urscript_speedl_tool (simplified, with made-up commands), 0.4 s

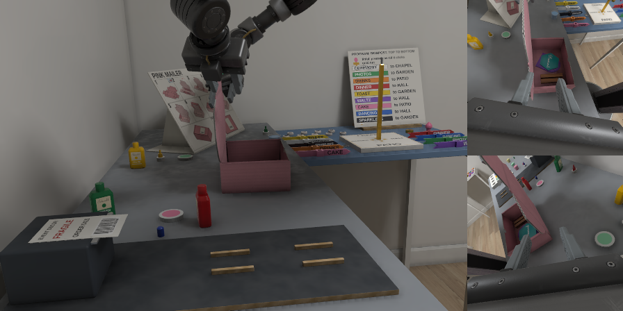R -44 131 1184, -14 51 -85, -92 24 30, 51. L -18 61 814, 15 64 75, 96 10 -27, 40. Base. Camera 305, -1 25 97, 100 5 0

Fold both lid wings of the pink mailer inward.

right: speedl(in_tool([0.039, 0.059, 0.018, 0.24, -0.17, -0.74]), a=5)
right: rq_move(138)
left: speedl(in_tool([-0.014, -0.060, -0.003, 0.31, 0.53, -0.48]), a=5)
left: rq_move(162)
set_base([0.000, 0.000, 0.000])
